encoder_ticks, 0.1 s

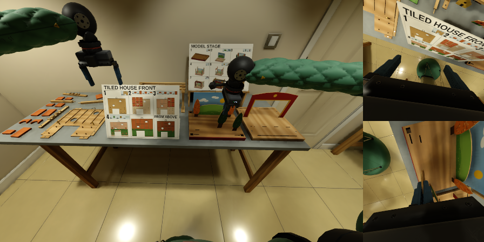R joints 107 63 -99 131 -88 87 -15, 600 -262 168, 14 -2 -99, 98 -11 14, 3. L joints 114 56 -96 112 -72 98 -123, 687 275 298, 0 0 -100, 0 -100 0, 110. Torso joints 554. Base. Camera 145 -8 517, 75 -7 -65, -9 -100 0
3271,2761,916,3541,1045,3043,1875,3,3349,2681,952,3322,1224,3159,646,110,554,0,0,2048

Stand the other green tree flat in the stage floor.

3268,2710,907,3534,1031,3020,1919,0,3349,2682,952,3323,1224,3158,646,110,554,0,0,2048
